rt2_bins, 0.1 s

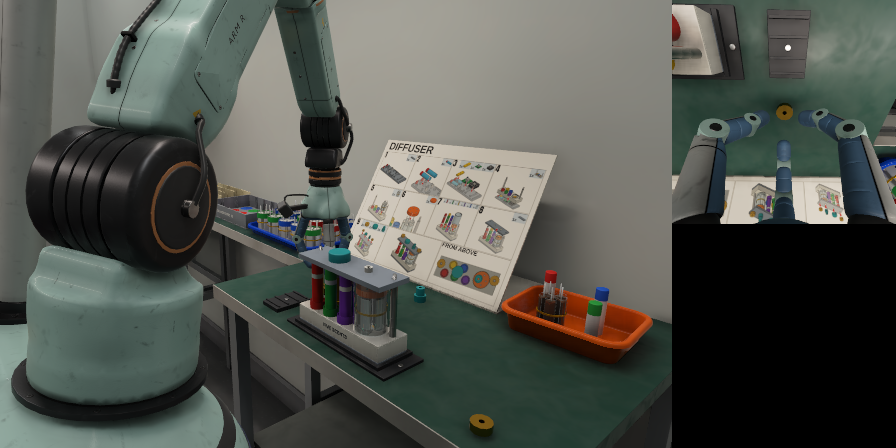R 375 223 61, -1 0 -100, 51 86 -1, 39, tips 0 -28 146, 23 14 146, -24 13 146. Base. Camera -169 -441 360, 63 73 -25, 76 -65 0

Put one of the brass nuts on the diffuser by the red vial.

0 128 128 121 128 128 128 185 128 128 128 128 128 128 128 128 128 128 128 128
